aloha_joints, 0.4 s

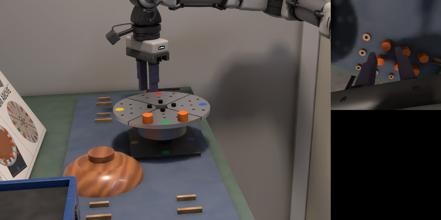R joints 74 95 -84 102 -84 95 -12, 704 -190 79, 0 1 -100, 66 -75 0, 32. Torso joints 572. Camera 589 959 446, 6 -94 -35, -100 -6 -3
[1.290, 1.655, -1.459, 1.788, -1.459, 1.655, -0.218, 0.30, 0.572]

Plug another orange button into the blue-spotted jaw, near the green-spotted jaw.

[1.293, 1.631, -1.479, 1.796, -1.490, 1.639, -0.217, 0.30, 0.572]
